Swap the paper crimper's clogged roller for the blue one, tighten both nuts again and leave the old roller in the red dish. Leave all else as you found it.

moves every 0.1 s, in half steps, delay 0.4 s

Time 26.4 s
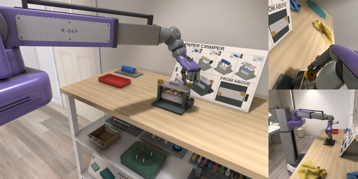C524 R563574433500600500572500430021t515528622i524564623m506565623r491531577l482532569e519521437

R500498498502386500500t500513496i499490498r500499496l501499496
R500496498502386500500m500493498r500499496l501500497
R500496498504386499500r500499496l500500498
R500498498504386499500t501513496r500499496l500501498
R500498498504384501500
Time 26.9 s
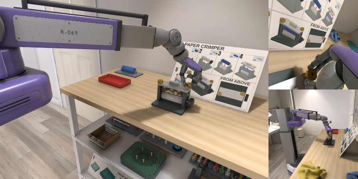C524 R563574433499600499599501514021t515529621i524565623m506565623r492529571l484530562e513521418

R500496498502384502500i498491498r500500497l500501498
R500496498502384502500
R498498498502384502500
R498498498501386504500r500501498
R500496500501386504500
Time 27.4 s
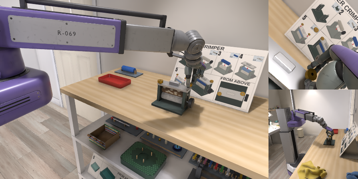C524 R563574433500600499544501590020t515530621i525564623m506565623r492528567l483531558e527521401

R500496500498384502500
R500498500498384502500
R498496498498390502500
R500492500499428504500
R500488500
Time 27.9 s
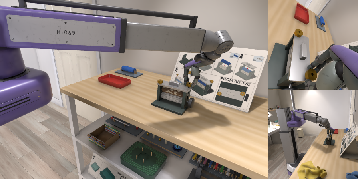C524 R563574433501600500450500586020t514529621i524564623m506565623r492529565l483531556e553521403

R498490498498494502500
R498494498t503511497i498492498m500494498r500500498
Rt503509498i499493499m500496498
hold
hold
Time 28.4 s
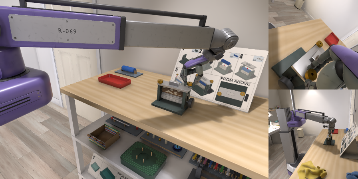C524 R563573433500600500409500542020t514529621i524564623m506565623r492529565l483531556e566521417

Rt501510497
hold
R496496501
hold
hold
